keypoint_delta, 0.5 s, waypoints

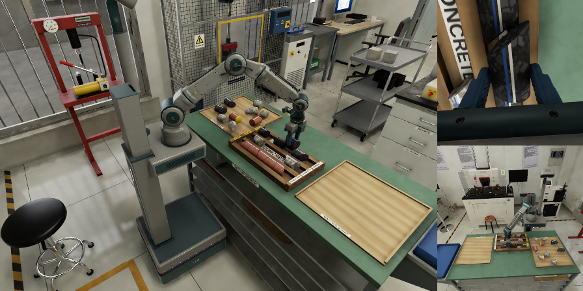R 378 793 1080, 0 100 1, 80 0 60, 49. Base. Camera 886, -1 60 80, 100 1 0

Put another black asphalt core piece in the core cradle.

R494538494509500506491500494
